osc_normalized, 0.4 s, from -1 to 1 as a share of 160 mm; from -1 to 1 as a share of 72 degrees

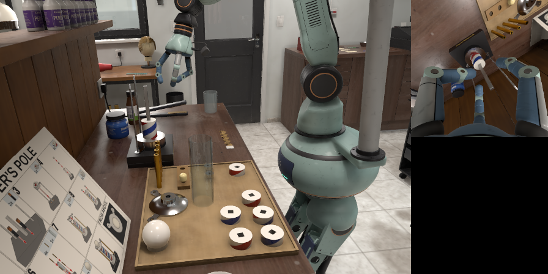R 467 -55 263, 27 21 -94, 80 49 34, 52, tips 0 -15 132, 37 21 147, -38 21 147. Base. Camera 454 982 494, -8 -92 -39, -99 10 -3

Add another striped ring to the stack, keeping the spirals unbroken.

[-0.436, 0.346, -0.073, -0.024, 0.024, -0.233, 0.27, 0.000, 0.000, 0.000, 0.000, 0.000, 0.000, 0.000, 0.000, 0.000, 0.000, 0.000, 0.000]
